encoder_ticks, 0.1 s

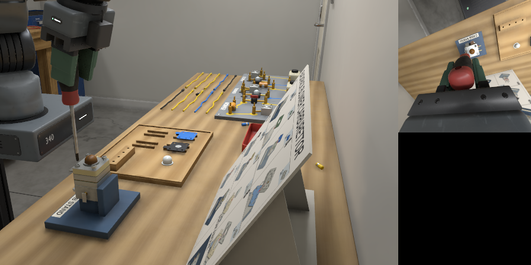R joints 37 24 83 -7 88 156, 398 -289 1091, -28 6 -96, 22 98 0, 32. Torso joints 504. Base. Camera 707 -832 1221, -18 92 -36, 98 20 1
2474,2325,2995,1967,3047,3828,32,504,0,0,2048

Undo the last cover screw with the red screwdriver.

2474,2330,2996,1966,3046,3829,0,504,0,0,2048
